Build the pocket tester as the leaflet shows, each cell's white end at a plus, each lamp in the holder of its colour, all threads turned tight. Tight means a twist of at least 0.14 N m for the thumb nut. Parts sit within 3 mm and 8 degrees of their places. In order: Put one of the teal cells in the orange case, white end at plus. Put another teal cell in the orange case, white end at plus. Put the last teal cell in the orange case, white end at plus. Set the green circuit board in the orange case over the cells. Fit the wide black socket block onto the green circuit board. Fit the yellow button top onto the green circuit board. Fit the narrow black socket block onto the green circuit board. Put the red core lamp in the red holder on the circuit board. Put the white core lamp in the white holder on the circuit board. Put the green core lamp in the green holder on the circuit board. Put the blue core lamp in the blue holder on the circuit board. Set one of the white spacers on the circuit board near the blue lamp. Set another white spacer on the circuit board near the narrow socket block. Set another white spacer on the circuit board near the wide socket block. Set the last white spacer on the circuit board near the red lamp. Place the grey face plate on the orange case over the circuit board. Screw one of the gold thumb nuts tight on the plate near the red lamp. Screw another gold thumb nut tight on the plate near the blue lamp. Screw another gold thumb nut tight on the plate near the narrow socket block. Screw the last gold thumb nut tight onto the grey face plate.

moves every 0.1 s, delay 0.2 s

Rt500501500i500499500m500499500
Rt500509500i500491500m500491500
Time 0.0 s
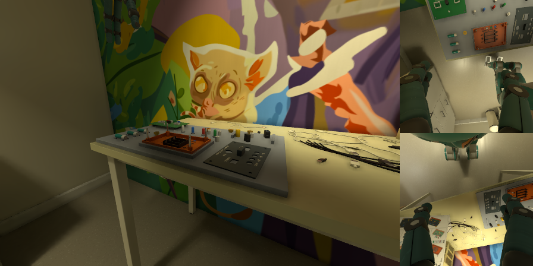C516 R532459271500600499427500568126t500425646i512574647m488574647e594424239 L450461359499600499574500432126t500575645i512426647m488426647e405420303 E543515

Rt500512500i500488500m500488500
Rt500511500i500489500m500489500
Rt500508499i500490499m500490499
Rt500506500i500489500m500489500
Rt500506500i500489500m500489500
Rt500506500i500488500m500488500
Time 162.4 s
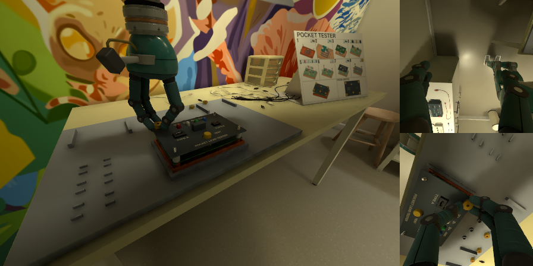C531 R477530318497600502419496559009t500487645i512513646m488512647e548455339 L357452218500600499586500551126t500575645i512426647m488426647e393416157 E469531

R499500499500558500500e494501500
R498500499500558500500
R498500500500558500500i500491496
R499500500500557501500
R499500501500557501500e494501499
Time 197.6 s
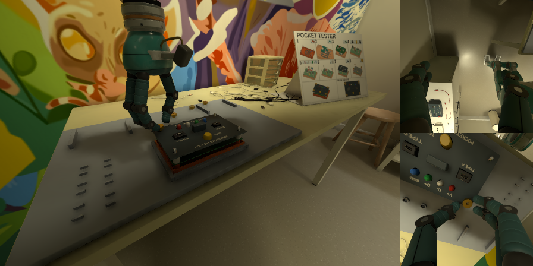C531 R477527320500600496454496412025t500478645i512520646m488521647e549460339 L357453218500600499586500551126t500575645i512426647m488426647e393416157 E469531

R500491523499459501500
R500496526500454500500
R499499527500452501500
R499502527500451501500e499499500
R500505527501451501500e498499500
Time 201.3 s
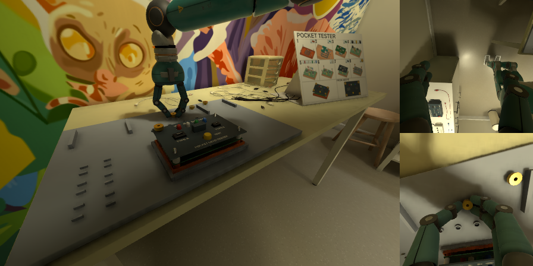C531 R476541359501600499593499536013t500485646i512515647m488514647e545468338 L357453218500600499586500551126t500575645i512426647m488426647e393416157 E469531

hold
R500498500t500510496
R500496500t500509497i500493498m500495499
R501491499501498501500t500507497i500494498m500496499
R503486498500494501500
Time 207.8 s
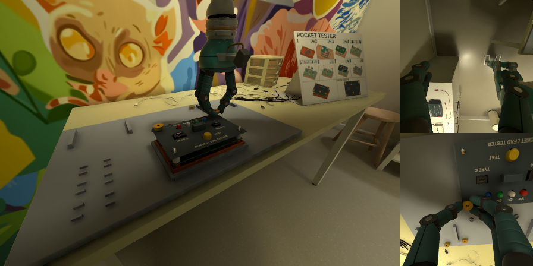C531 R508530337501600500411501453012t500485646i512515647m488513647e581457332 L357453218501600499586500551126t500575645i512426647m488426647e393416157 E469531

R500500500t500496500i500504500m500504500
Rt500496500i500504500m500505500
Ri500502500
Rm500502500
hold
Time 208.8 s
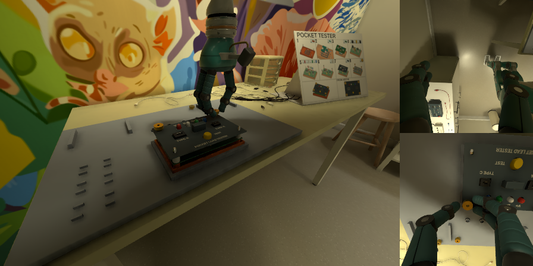C531 R508530338501600499426500432022t500480646i512519647m488519647e581457332 L357452218500600499586500551126t500575645i512426647m488426647e393416157 E469531

R499500500499442500500e497498501
R499500500499442500500
R499499500499441500500
R499499500500441500500
R500500499500441499500
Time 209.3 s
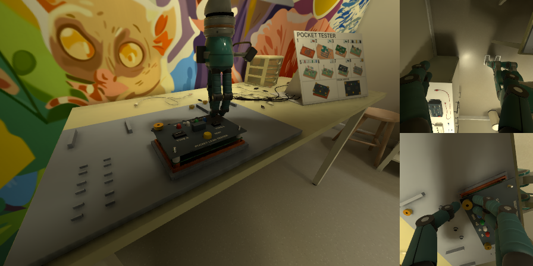C531 R507529338502600498528497404022t500480646i512519647m488519647e580457333 L357452218501600499586500551126t500575645i512426647m488426647e393416157 E469531

R500500499500441499500e496498501
R499500499499442499500
R499500499499442499500
R500501498500441499500
R500500499500441500500e500496500
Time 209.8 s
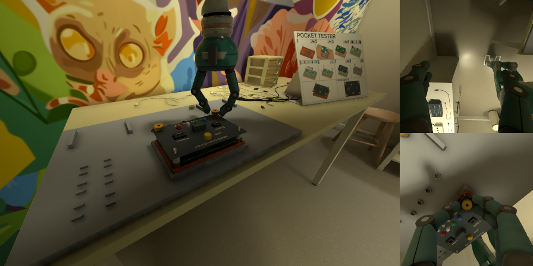C531 R507529337504600499599496484022t500480646i512519647m488519647e578457333 L357453218500600499586500551126t500575645i512426647m488426647e393416157 E469531

R501499499500442500500
R501499499500442500500
R501499499500441500500
R501500499500441499500
R501500500500442499500e505496498
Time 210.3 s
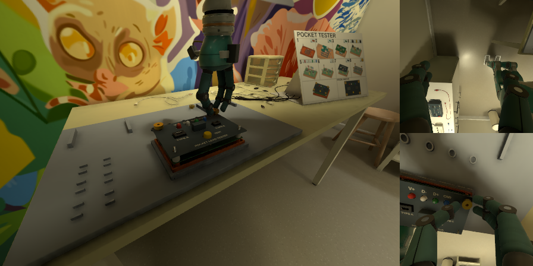C532 R511533332502600503548496588022t500480646i512519647m488519647e583460328 L360456214500600499586500551126t500575645i512426647m488426647e396420153 E469531

R501501500500442500500
R501501501500441500500
R502501500500441499500t500505500i500496500m500495500
R501500501500441500500i500495500m500494500e504496498
R501501501500445500500t500505500i500495500m500494500
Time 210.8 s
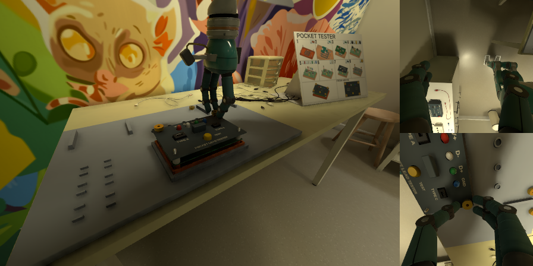C531 R508530337499600503451497587022t500480646i512519647m488519647e581456332 L357453218501600499586500551126t500575645i512426647m488426647e393416156 E469531

R500500501500467500500t500505500i500495500m500494500
R500500500500489500500t500501500i500495500m500499500
Rt500503499i500498499m500497499
Rt500508496i500495497m500495497
R500500500500504499500t500509496m500494497
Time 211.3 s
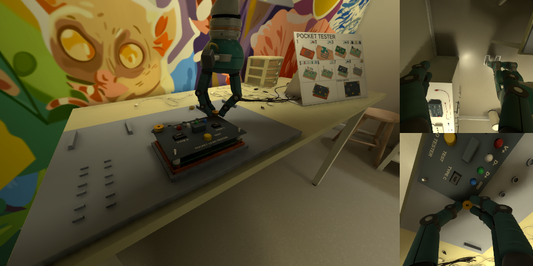C531 R508530337497600502409497541012t500484646i512514647m488514647e583455331 L357453218500600499586500551126t500575645i512426647m488426647e393416156 E469531

R500500499500525500500
R499500499500547501500i500494498m500494498
R499500499500556501500e495500502
R499499500500558500500t500509497i500494498m500493498
R499499500500559500500t500510496i500493498m500492497
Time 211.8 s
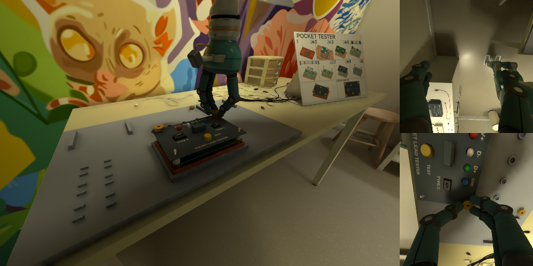C531 R508530336499600503447497585009t500486645i512513646m488513646e581455332 L357453218500600499586500552126t500575645i512426647m488426647e393417157 E469531

R498500500500559501500
R499500500500558501500
R499500501500558500500e495500502
R499500501500559500500
R499500501500559500500
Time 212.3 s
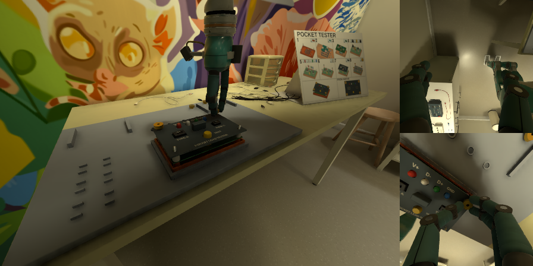C531 R510531335503600503552496585009t500487645i512513646m488512646e582458332 L360454215500600499585500552126t500575645i512426647m488426647e397418154 E469531

R500500501500559501500
R500500502500559501500e499499500
R500500502500558500500
R501500501500558500500
R501500501500559500500
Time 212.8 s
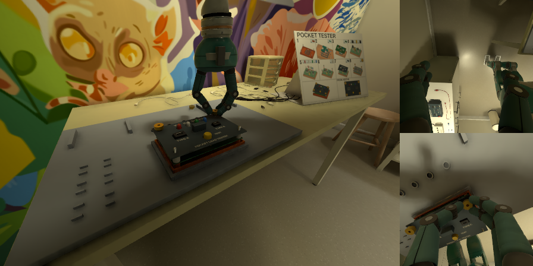C531 R507530337504600499599496489009t500486645i512513646m488512646e578457334 L357452218500600499586500551126t500575645i512426647m488426647e393416157 E469531

R501500501500559500500
R502500500500558500500e503497499
R502500500500558500500
R502500500500559500500
R502500500500559501500
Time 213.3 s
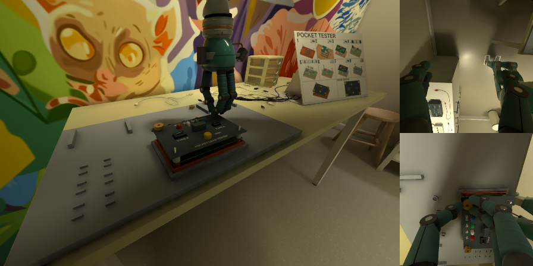C531 R507530338502600497544496410009t500486645i512512646m488512646e579457333 L357453218501600499586500551126t500575645i512426647m488426647e393416157 E469531

R502500499500558501500
R502500499500558500500e504497498
R501500499500559500500
R501500498500555500500t500508497i500495498m500495498
R501499499500533500500t500503499i500498499m500498499
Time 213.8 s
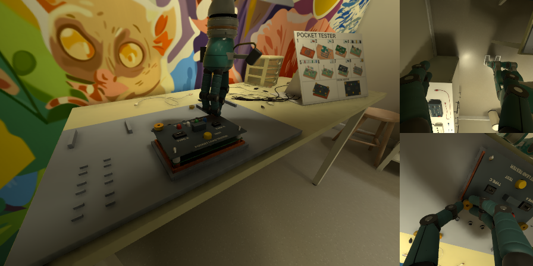C531 R508530338498600498430497429009t500486645i512512646m488512646e582457332 L357452218500600499586500551126t500575645i512426647m488426647e393416157 E469531

R500499499500511500500t500499500i500501500m500501500
Rt500498500i500502500m500502500
Rt500497500i500503500m500503500
Rt500496500i500504500m500504500
hold
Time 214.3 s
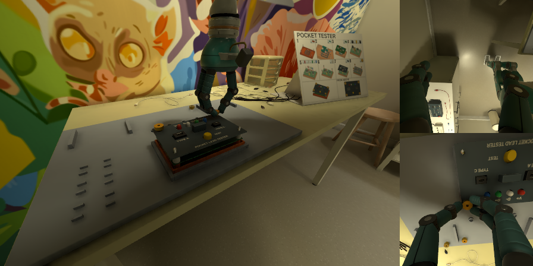C531 R508530337498600498412498452013t500484645i512514646m488514646e582457332 L357453218500600499586500551126t500575645i512426647m488426647e393416157 E469531

hold
Rt500499500i500502500m500502500
Rt500499500
R500500501500496500500
R500500501500476500500m500501500
R499499500500454500500e498498501
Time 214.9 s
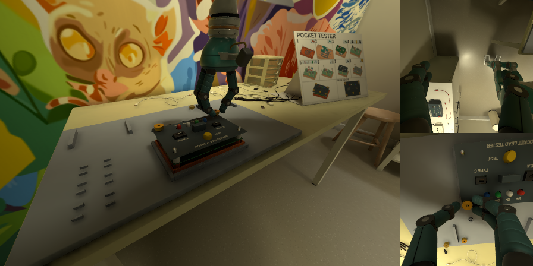C531 R508530337498600498413497450021t500480646i512519646m488519646e582457332 L357453218500600499586500551126t500575645i512426647m488426647e393416157 E469531

R499499500500443500500
R499499501500441499500
R499500501500441499500
R498500500500441500500e495499502
R499500500500442500500
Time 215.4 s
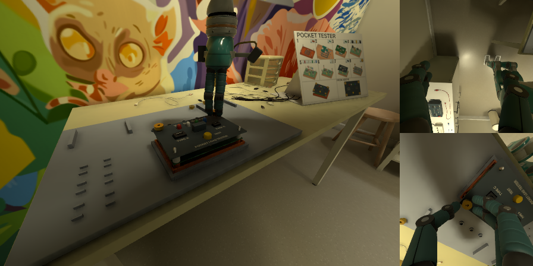C531 R508529338501600496497496400022t500480646i512519646m488519646e580457333 L357453218500600499586500551126t500575645i512426647m488426647e393416157 E469531

R499500499500442499500
R499500499500441499500
R499500499500441500500e497498501
R500500499500441500500
R500500499500442500500
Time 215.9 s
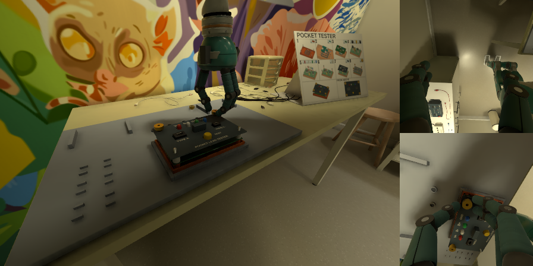C531 R507529337504600498588496454022t500480646i512519646m488519646e578457333 L357453218500600499586500551126t500575645i512426647m488426647e393416157 E469531

R500501499500442499500
R500500499500441499500
R500500499500441500500e503496499
R501500499500442500500
R501500499500442500500
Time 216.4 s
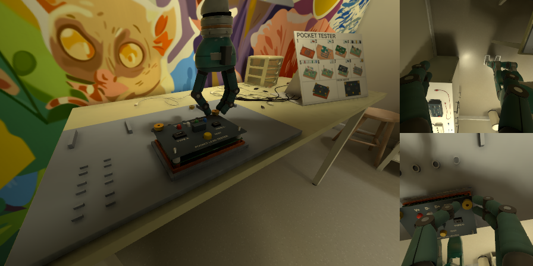C531 R507529337504600502586496550022t500480646i512519646m488519646e578457333 L357453218500600499586500551126t500575645i512426647m488426647e393416157 E469531

R501500499500441500500
R501500500500441499500e505496498
R501500500500442499500
R501501500500442500500
R502502500500441500500t500504500i500496500m500496500
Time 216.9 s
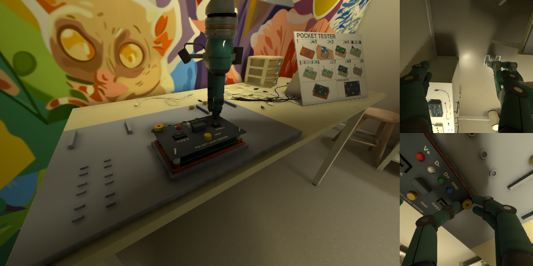C531 R508530337500600504482496598022t500480646i512519646m488519646e580456332 L357453218500600499586500552126t500575645i512426647m488426647e393416156 E469531

R501500501500441499500t500505500m500495500
R501501501500445499500t500505500i500496500e500496500
R500501501500466500500t500505500i500496500m500495500
Rt500500499i500496500m500495500
R500498500500498500500t500499500i500495500m500501500
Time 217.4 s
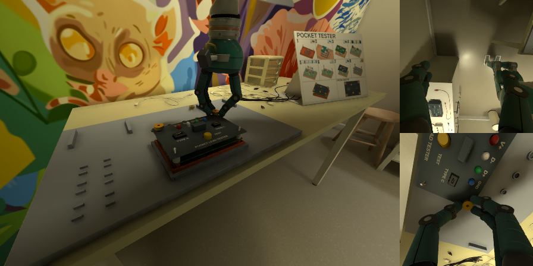C531 R508530337498600502410497544013t500485646i512515646m488515646e582455332 L357453218501600499586500551126t500575645i512426647m488426647e393416157 E469531

Rt500502500i500500499m500499500
Rt500506498i500497498m500496498
R500500500500505500500t500508497i500496498m500494498
R500500500500525500500t500508497i500495498m500494498
R499500499500547500500i500494498m500494498
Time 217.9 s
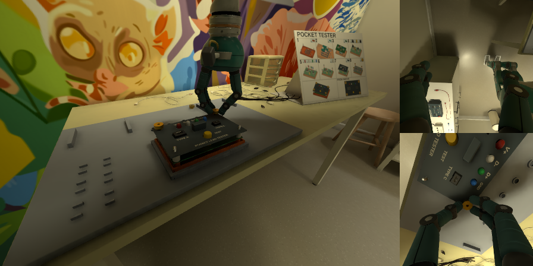C532 R512534332498600501409497541010t500486646i512513646m488513647e586458327 L360456214500600499586500551126t500575645i512426647m488426647e396420153 E469531

R499500499500557501500
R499500500500558501500t500508497m500493497
R499500500500559500500t500509496i500494498e495500502
R499500500500559500500t500510496i500493498m500492497
R499500500500559500500
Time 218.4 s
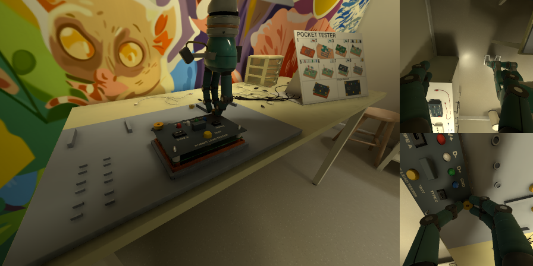C531 R511531335500600503476497597009t500486645i512512646m488513646e584457331 L360454215500600499585500552126t500575645i512426647m488426647e397418154 E469531

R499500501500559501500
R499500501500559501500t500510496m500492497e497501501
R499500501500559500500
R500500501500558500500
R500500501500558500500
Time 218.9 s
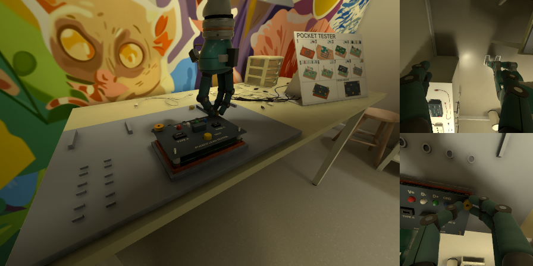C531 R507530337503600502578496563009t500486645i512512646m488512646e579457333 L357453218500600499586500551126t500575645i512426647m488426647e393416156 E469531

R500500501500559500500e499499501
R501500501500559500500
R501500501500559500500
R501500501500559500500
R501500501500558501500
